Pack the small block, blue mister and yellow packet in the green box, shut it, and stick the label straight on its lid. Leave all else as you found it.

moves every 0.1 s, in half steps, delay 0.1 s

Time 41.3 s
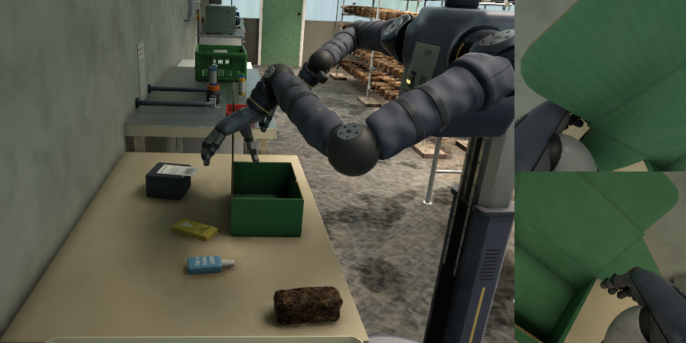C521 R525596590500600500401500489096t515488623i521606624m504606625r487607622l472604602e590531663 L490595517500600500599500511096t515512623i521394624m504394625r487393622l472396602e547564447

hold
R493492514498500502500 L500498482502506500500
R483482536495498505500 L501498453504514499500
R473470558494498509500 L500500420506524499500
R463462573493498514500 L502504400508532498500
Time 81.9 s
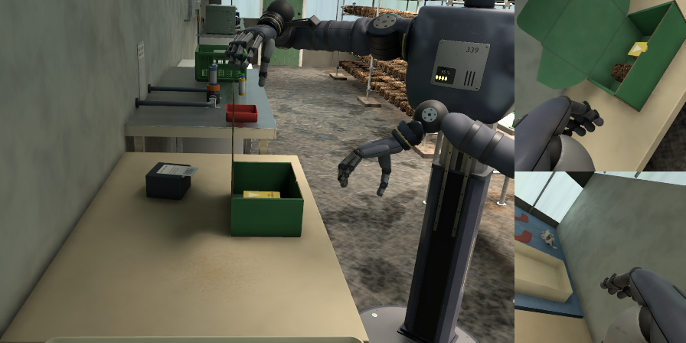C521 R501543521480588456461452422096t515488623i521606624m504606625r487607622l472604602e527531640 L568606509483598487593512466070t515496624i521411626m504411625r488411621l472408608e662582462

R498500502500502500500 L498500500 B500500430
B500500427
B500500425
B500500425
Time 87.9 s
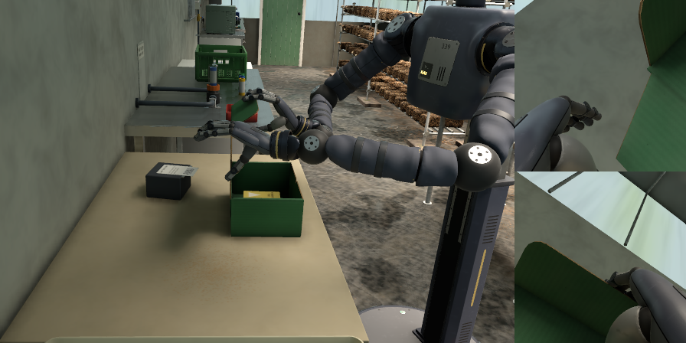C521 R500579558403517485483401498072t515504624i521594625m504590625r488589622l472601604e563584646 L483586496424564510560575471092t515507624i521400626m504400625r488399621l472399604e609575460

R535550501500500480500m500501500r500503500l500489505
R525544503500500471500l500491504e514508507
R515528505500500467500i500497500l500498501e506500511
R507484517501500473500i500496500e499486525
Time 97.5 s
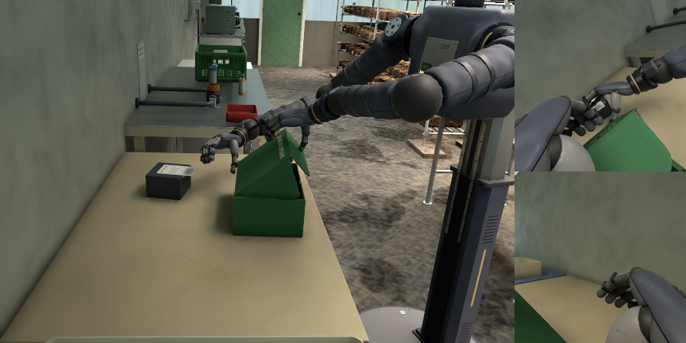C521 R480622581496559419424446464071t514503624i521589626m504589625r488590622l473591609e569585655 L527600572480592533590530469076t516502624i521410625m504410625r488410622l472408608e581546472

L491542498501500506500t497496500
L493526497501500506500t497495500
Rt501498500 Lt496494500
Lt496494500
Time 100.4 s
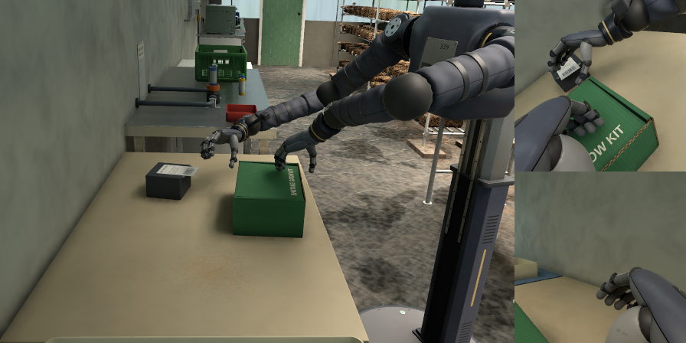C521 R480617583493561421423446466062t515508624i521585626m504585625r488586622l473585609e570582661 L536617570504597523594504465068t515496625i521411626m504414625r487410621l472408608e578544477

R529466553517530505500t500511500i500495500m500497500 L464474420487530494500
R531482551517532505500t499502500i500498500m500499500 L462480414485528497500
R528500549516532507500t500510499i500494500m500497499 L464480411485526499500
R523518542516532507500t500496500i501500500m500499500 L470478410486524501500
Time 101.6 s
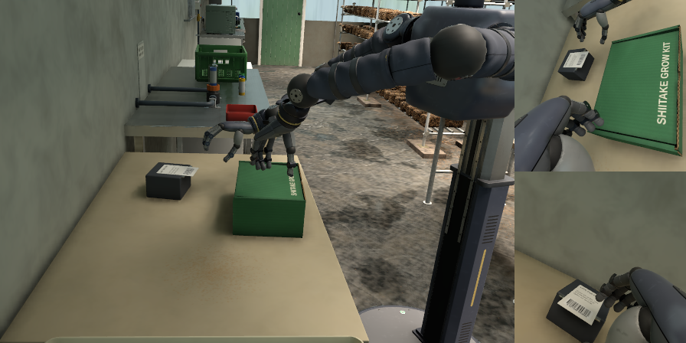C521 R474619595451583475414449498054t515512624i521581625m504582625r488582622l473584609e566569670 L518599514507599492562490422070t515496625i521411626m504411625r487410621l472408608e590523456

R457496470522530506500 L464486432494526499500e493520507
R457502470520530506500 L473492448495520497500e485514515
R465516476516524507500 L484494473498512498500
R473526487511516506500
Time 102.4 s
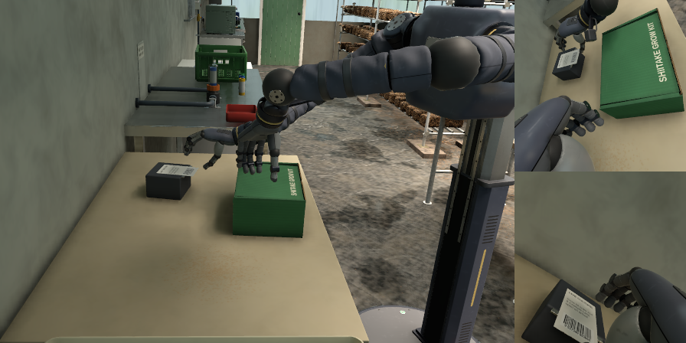C521 R461622588443582508419443512054t515512624i521582625m504582625r488582622l473584609e556578645 L510596498506599487544486412070t515496625i521411626m504411625r487410621l472408608e588527458

R500502500t500504500i500496500m500496500r500496500l500494500
R496514501t500505500i500495500r500495500
R490530502t500505500i500495500m500496500r500495500l500494500
R486536501t500504500i500495500m500496500r500495500l500494500
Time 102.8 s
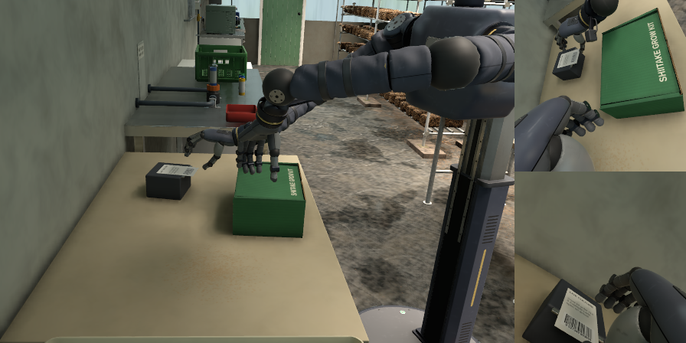C521 R461623588443582508419443512049t515515624i521579625m504579625r488579622l473580609e556578644 L510596498506599487544486412070t515496625i521411626m504411625r487410621l472408608e588527458

R484536501t500504500i500495500m500496500r500495500l500494500e494504481
R488526502t500504500i500495500m500496500r500495500l500494500
R492514502t500504500i500495500m500496500r500495500l500495500
R498508500t500504500i500495500m500496501r500495500l500495500
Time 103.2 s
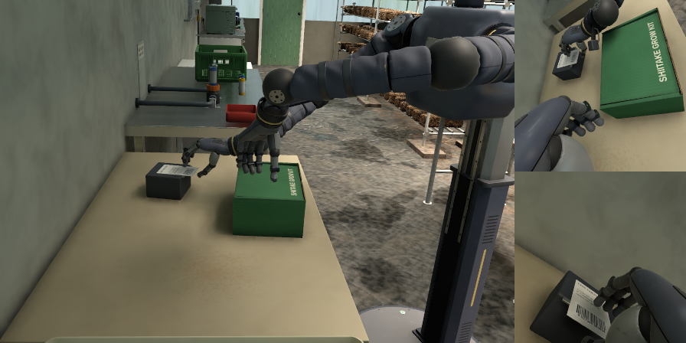C521 R458630588443582508419443511040t515519624i521573625m504575625r488574622l473574609e556580640 L510596498506599487544485412070t515496625i521411626m504411625r487410621l472408608e588527458

Rt500504500i500495500m500496501r500495500l500495500
Rt500504500i500495500m500496500r500495500l500495500
Rt499505500i500495500m500494500r500494500l500496500
Rt499505500i500495500m500494500r500494500l500496500
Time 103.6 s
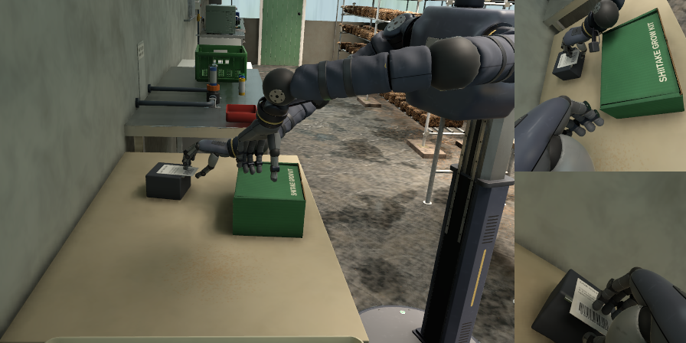C521 R457631588443582508419443512029t516524624i521566625m504569626r488567622l473567609e556580639 L510596498506599487544486412070t515496625i521411626m504411625r487410621l472408608e588527458

Rt500505500i500495500m500495500r500494500l500496500
Rt500505500i500495500m500494500r500494500l500496500
Rt500505500i500495500m500494500r500494500l500496500
Rt500505500i500495500m500494500r500494500l500496500
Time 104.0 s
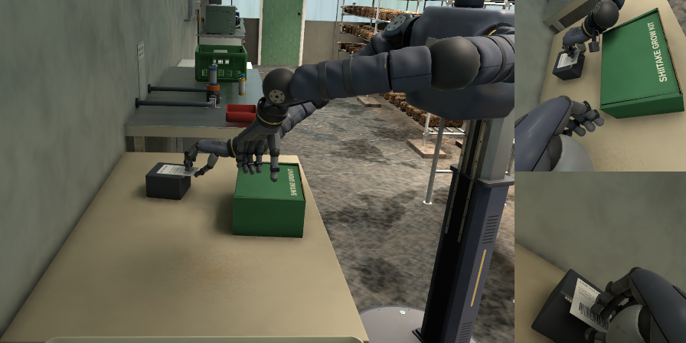C521 R457631588443582508419443512016t515530624i521560625m504562626r488559622l473562609e556580639 L510596498506599487544486412070t515496625i521411626m504411625r487410621l472408608e588527458

Rt500501500i500494500m500499499r500494500l500496500
Rt500504499i500498499m500497498r500497500l500495500
Rt501509497i500496498m500497498r500498499
Ri500497498r500499499
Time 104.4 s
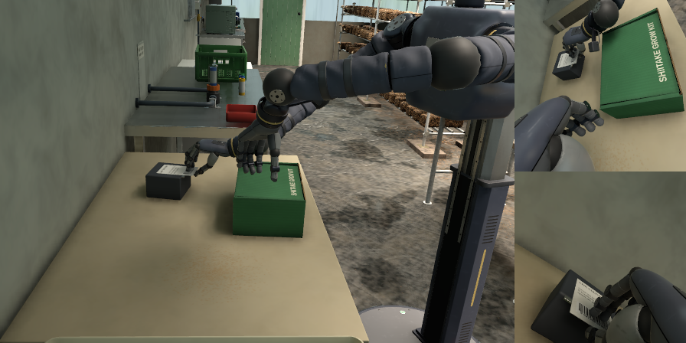C521 R457631588443582508419442512012t515531625i521557626m504559625r488554622l473557609e556580639 L510596498506599487544486412070t515496625i521411626m504411625r487410621l472408608e588527458

Ri500496499m500497500r500498499
Rm500496499
Rt501507498i500495498r500497499
R498504500500500500500t501508498i499495498
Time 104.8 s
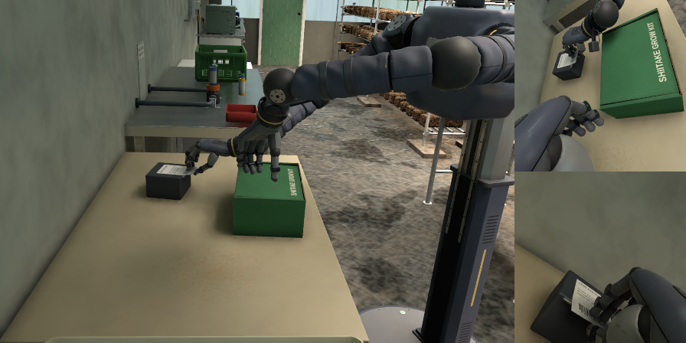C521 R457630588443582508419442511008t515535624i521556625m504558625r487554622l473554609e556580639 L511595498506599487544486412070t515496625i521411626m504411625r487410621l472408608e588527458

R498500500500500502500t501509498i499494498r501497499
R496494501501500506500m501496498r501497499
R494488501500500508500i500496499
R492482502500500510500t501506499m500499500l499499500
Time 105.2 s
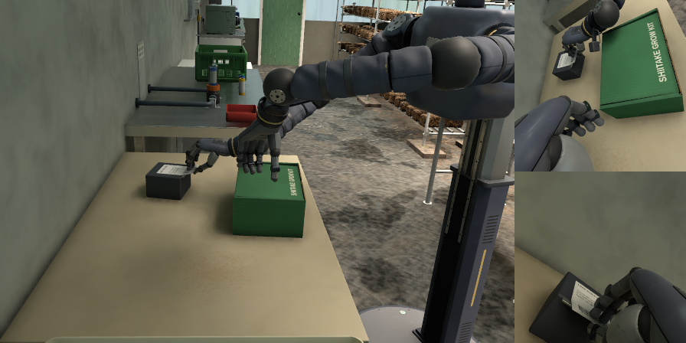C521 R457630588441580509421440511003t515537623i520554625m504556624r488552622l473554609e556580640 L511596498506599487544486412070t515496625i521411626m504411625r487410621l472408608e588527458

R490476502502500510500t501504499i500497499r500498499
R490468502502500512500t500503499i500497499
R494460501502500512500i500496499m500499500r499500500l500499500
R502456498501500514500r500501500
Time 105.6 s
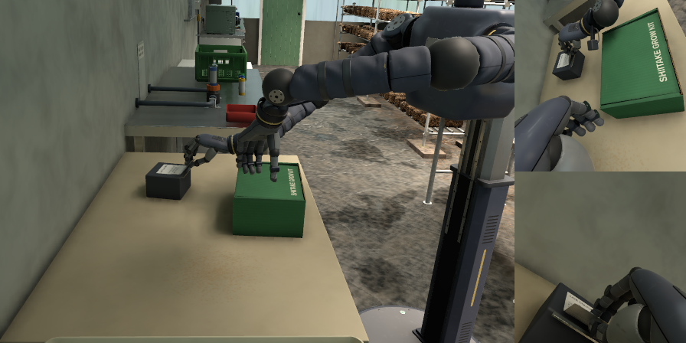C521 R455624589435575509425434510000t516540623i521553624m504555624r488550621l472553609e556579640 L510596498506599487544485412070t515496625i521411626m504411625r487410621l472408608e588527458

R518442490502500520500t500502500
R539434480505498524500e506496521
R565444467504496522500m500499500l500499500e510500520
R585462457503496516500t500504499m500498500r500501500e517510515
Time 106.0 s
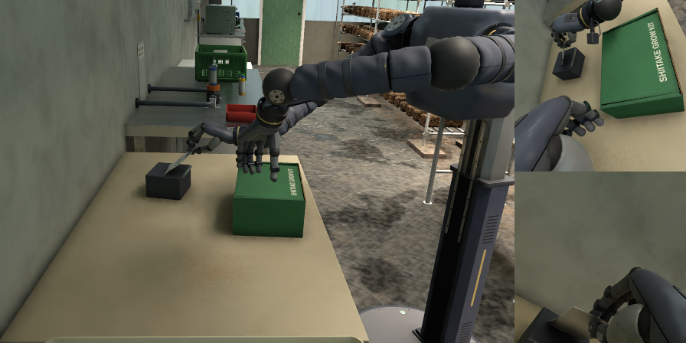C521 R459612587425566510435424508000t515540623i521552624m504554624r488551621l472553609e557579644 L510596498506599487544486412070t515496625i521411626m504411625r487410621l472408608e588527458

R594482451504494511500l500498500e520520508
R596492450504494507500i500496499e520524500
R596496450501494506500m500498499e522524496
R596492450499494506500r500501500e521522492 L501500504
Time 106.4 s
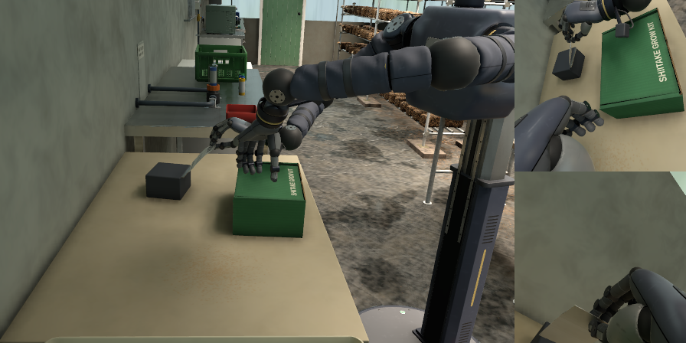C521 R475606578419558509442419504000t515540623i521552625m504554625r488552621l472551609e561582646 L510596498506599487544486412070t515496625i521411626m504411625r487410621l472408608e588527458

R597482452500494508500m500497499 L500504520498504498500
R593470453500494508500 L498508541496510499500
R591468453500494508500t500505499 L496512564493514497500
R587476454499496506500 L495514576493514497500
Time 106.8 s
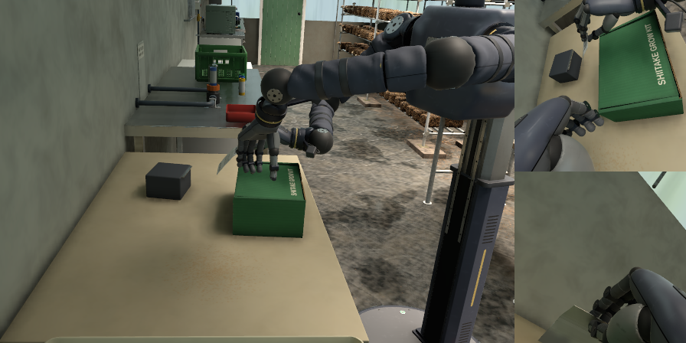C521 R499602566416553504447415502000t515539624i521551625m504553625r488553621l472551609e565587644 L510596502506599485541484410070t515496625i521411626m504411625r487410621l472408608e586527461

R574484461499496504500e511520471 L495514566495512497500
R557490470e507514476 L497510545496510499500e478498535
R531494482500498502500e505508485 L501506524
Re503502493 L501500506500502500500
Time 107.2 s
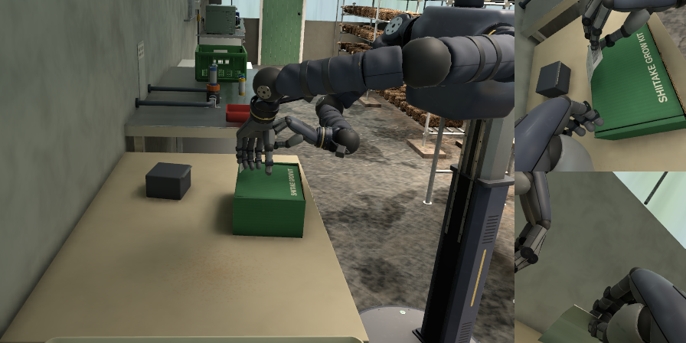C521 R515598558414550502450414501000t515540624i521551625m504553625r488553621l472551609e568591639 L509599516507598481532479408070t515496625i521411626m504411625r487410621l472408608e580528470

Ri499495498m500497498r500501500l500499500
hold
hold
hold
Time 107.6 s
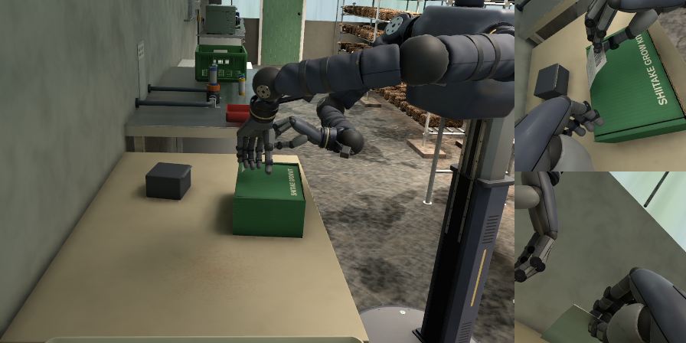C521 R516597557413550501450413500000t515540624i521551625m504552624r488554621l472550609e568592638 L509599517507598480531479407070t515496625i521411626m504411625r487410621l472408608e579528470

R504520499i500497499m501498499r500501501 L499516516
R508540500t500504499 L498530531
R514548499500500502500t500503499m500499500 L499536537
R516548501499500506500m500499500 L498530531
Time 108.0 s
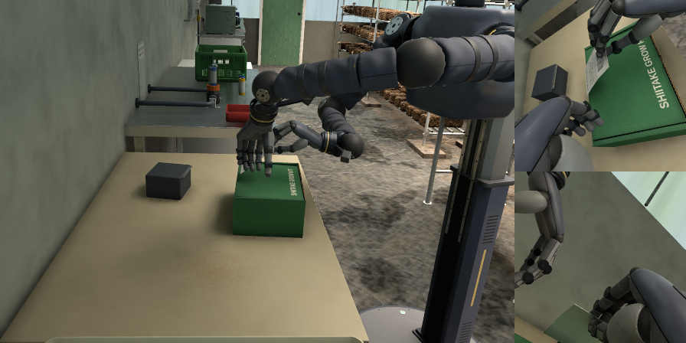C521 R517602557413550501450413500000t515540624i521552625m504552624r488555622l472550609e570593638 L509603520507598481531479407070t515496625i521411626m504411625r487410621l472408608e578530473

R520548500500500508500r500499500e514512489 L500520518
R524546497500500510500t500502499 L501506506
R522544498500500512500
R518542500500500510500i500498499
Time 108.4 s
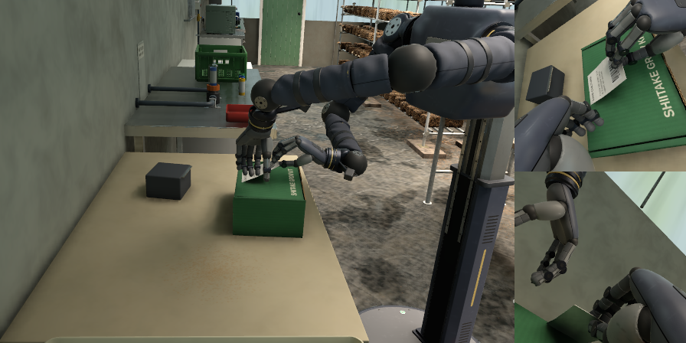C521 R521612557411545501455411501000t515539624i521551625m504552625r488554622l472550609e573596636 L509607524507598480531479407070t515496625i521411626m504411625r487410621l472408608e577532475

R510524500
R502508500
Ri500498500
R500500500
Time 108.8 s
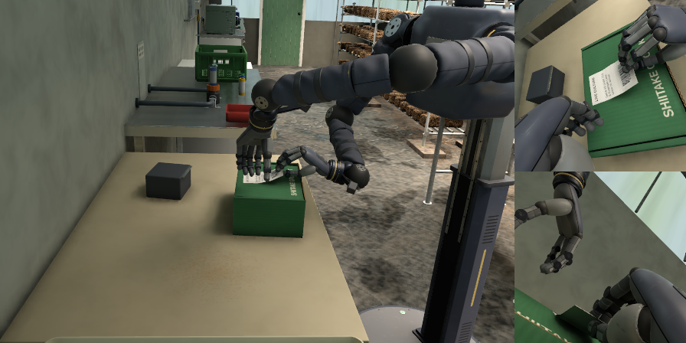C521 R523617557409540501460409501000t515539624i521551625m504552624r488554622l472550609e576598634 L509607524507598480531479407070t515496625i521411626m504411625r487410621l472408608e577532475

L499500504
L497506527
L495512556
L494516581e478506555
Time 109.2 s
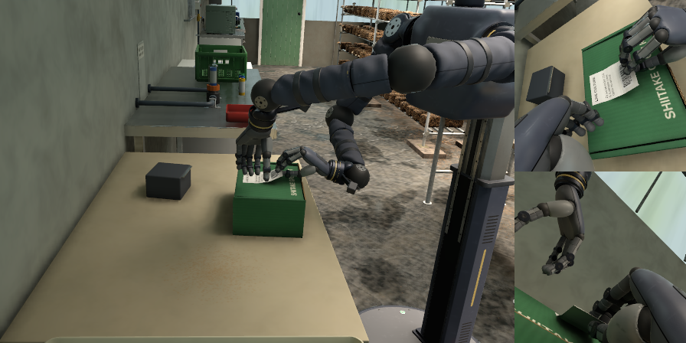C521 R523617557409541501459409501000t515539624i521551625m504552624r488554622l472550609e576598634 L508607526507598481532479407070t515496625i521411626m504411625r487410621l472408608e576533477

L492520593e477512568
L493528579e480518565
L497538556
L500538531
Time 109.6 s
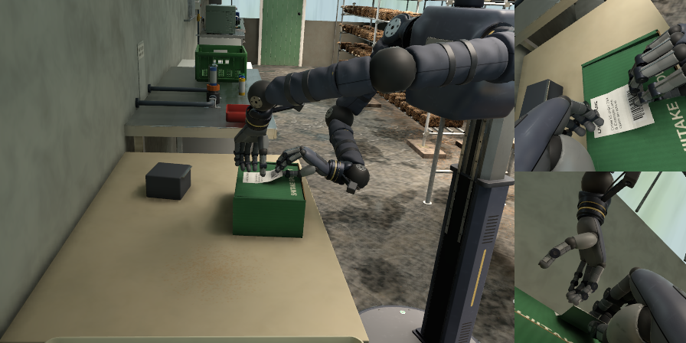C521 R523617558409541501459409501000t515539624i521551625m504552624r488554622l472550609e576598634 L507612544507598480531479407070t515496625i521411626m504411625r487410621l472408608e571536490

L501534516
L499518504
Rt501503499m500500501 L500506502
hold
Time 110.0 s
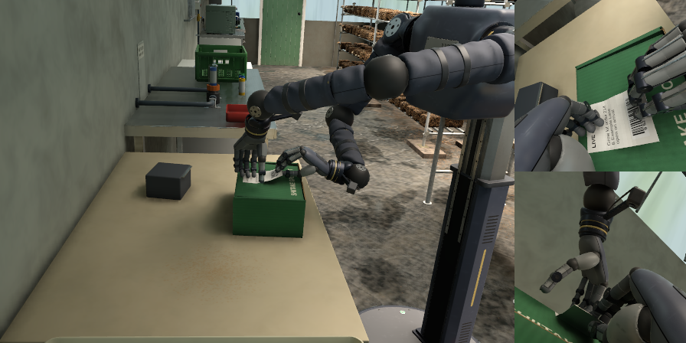C521 R523617557409541501459409501000t515539624i521551625m504552624r488554622l472550609e576598634 L506618549507598481532480407068t515496625i521412626m504412625r487410621l472408608e571540495

Li500498500m500497501
Ri500499499
R498494500t500501500i500499500 L504504499
R498490500t500499500i500501500m500501500r500501500l500501500 L506504499i499497499m499496500
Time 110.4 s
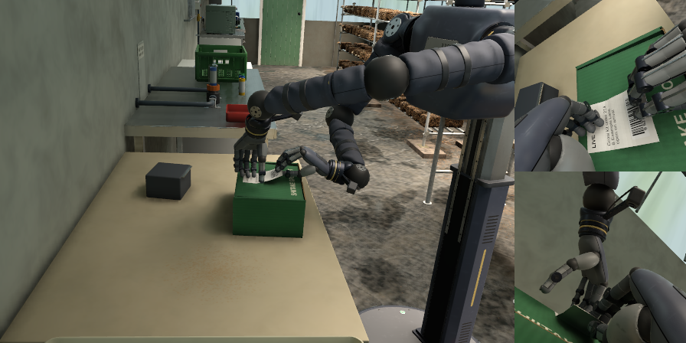C521 R523617557409541501459409501000t515539624i521551625m504552625r488554622l472550609e576598634 L506618549506598481532480407068t515496625i521412626m504413625r487410621l472408608e571540495

R498490500t500497500i500502500m500502500r500503500l500503500 L512504500m500496500
R498492500t500496500i500504500m500504500r500504500l500504500 L520504498m500496500
Rt500496500i500505500m500505500r500505500l500505500 L524504497m501496501
Rt500489500i500513500m500512500r500509500l499513500 L526504497i501501500
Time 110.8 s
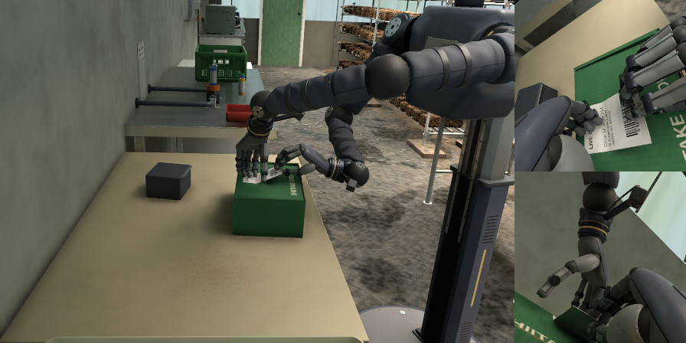C521 R523615557409541501459409501003t515536624i521553625m504554625r488556622l473552609e575597635 L508618549506598481532480407071t515496625i520409625m503410625r487410621l472408608e571539493

Rt500488500r500509500 L528506498
R500500500t500489500 L526506497i502502501m501499500
Rt500493499l501507500 L518506496m501500500
hold
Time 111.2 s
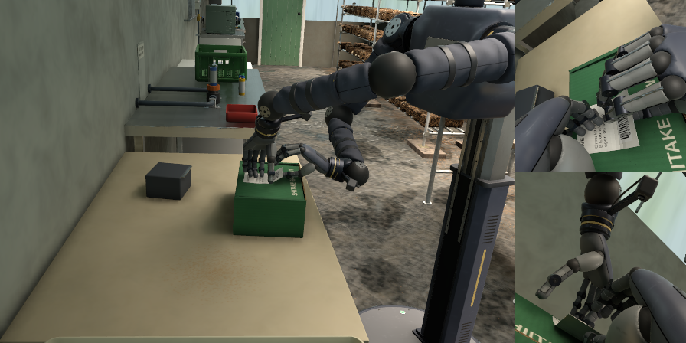C521 R523615557409541501459409501028t515523624i521565625m504566625r488566622l472564609e575597635 L513618549506598481532480407072t515496625i521410625m504408625r487410621l472408608e572537488

Rt499499500 Lm501501501
Rt499502500 Li500501500m501501501
Rt499503500 Lm501502501
Rt499504500
